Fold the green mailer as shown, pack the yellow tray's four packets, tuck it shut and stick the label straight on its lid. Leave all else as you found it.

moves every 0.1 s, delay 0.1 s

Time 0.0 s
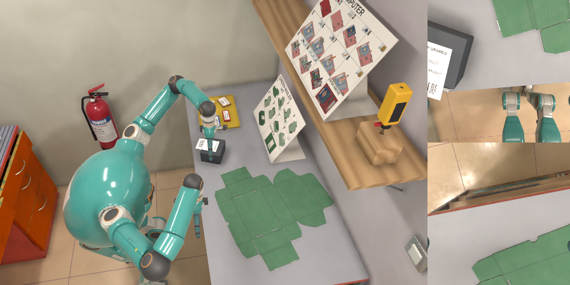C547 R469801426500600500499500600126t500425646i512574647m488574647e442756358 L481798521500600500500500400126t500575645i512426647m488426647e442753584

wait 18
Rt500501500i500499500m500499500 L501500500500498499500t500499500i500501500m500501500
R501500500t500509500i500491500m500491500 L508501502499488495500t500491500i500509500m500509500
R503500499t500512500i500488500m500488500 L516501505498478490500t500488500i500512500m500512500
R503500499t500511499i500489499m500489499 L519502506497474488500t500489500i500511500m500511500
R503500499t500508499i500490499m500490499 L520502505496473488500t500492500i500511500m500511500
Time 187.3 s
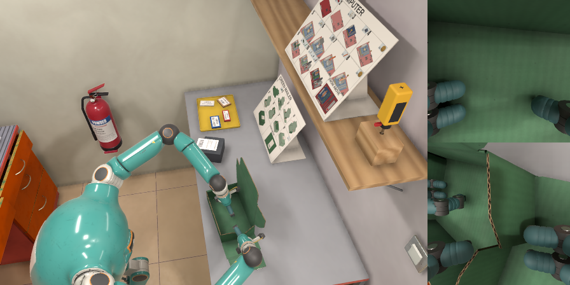C547 R513839426488568572556564448040t500471629i512528630m488528630e463812337 L500851468519598510533503406056t500537634i512464636m488464636e438762507

R502508504503490484500 Lt500500501
R502504502502496493500
hold
hold
R493503510498500500500
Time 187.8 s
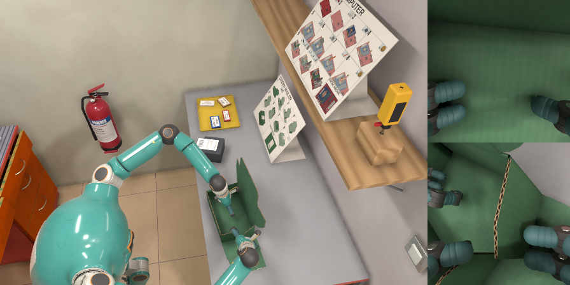C547 R514840427493567574573553458041t500471629i512528630m488528630e462815336 L500851468519598510533503406056t500536634i512464636m488464636e438762507

R488502519497499499500
R489504523495501498500t500500501
R494508522494504498500
R499509521494507497500t500501501
R502508522496509497500
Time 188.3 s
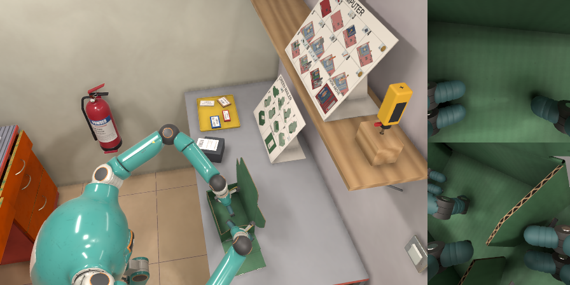C547 R510842436498573568573547451041t500471630i512528630m488528630e463814340 L500851468519598510533503406056t500536634i512464636m488464636e438762507

R506503521500511498500i500499500
R508502520504512500500
R510501517504511500500
R510502515501510500500t500499500 Lt500501500m500501504
R506504512 Lt500502500i500497500
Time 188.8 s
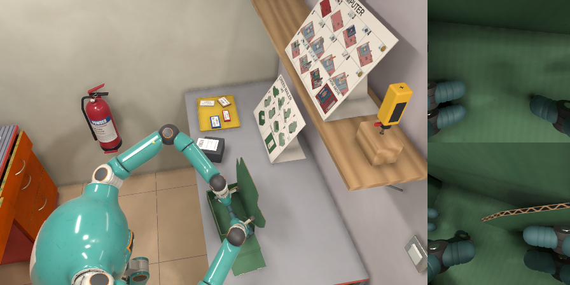C547 R514842445513571569564547440039t500472629i512528630m488528630e464814345 L500851468519598510533503406054t500535634i512464636m488464636e438762507

Rt500498500
hold
R501503502t500498500i500500501
Ri500501501
R500502500500498500500 Lt500502500
R494502492498492500500t500498501 Li500498500m500500504
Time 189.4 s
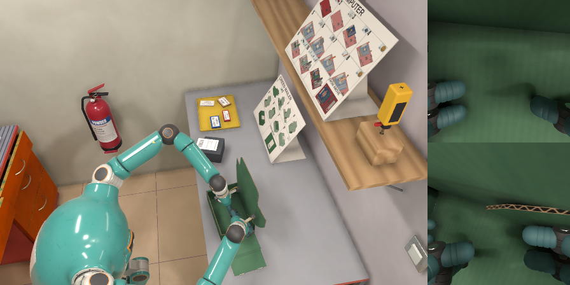C547 R515843447516572568561547436039t500471629i512527631m488528630e464813347 L500851468519598510532503405055t500536634i512464636m488464636e438762507

R488501482496485501500
R488500476498483502500 Lt500502501
R496495476502486502500 Lt500502501
R501491476506491504500t500501500 Lt500502501
R504490479508496507500
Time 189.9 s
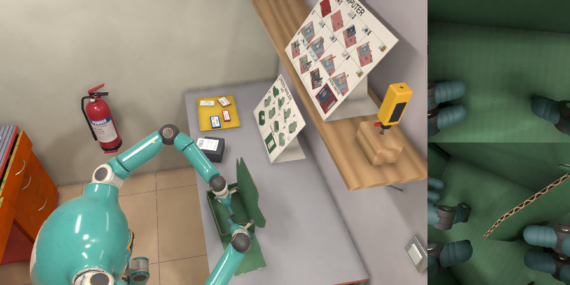C547 R511841437498572570573549452041t500470630i512528631m488528630e464813341 L500851468519598510532504405055t500536634i512464636m488464635e438762507

R511488483507501509500 Lm500499504
R517487486504505512500i500500499
R515489486497509516500
R510494486492512521500
R508495485490514523500
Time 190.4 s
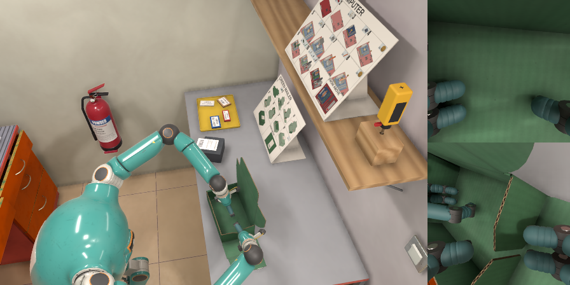C547 R516834427489566574555566449040t500471630i512528630m488528630e464811339 L500851468519598510533503406056t500536634i512464636m488464635e438762507

R507498484489514522500
R503503479485511515500
R499509472481507507500
R501515465477504498500 Lm500499505
R506520459473501493500
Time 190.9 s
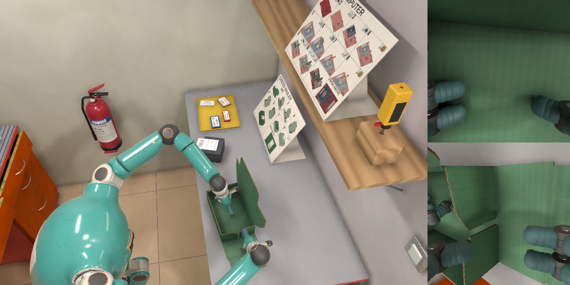C547 R516836414484580557523560423040t500471630i512528630m488528630e466803339 L500851468519598510533503406056t500536634i512464636m488464635e438762507

R512522457472500492500 Li500499500
R515521460474500492500 Lm500498505
R511513475484499495500
hold
R501501500499500500500 Lt500501501
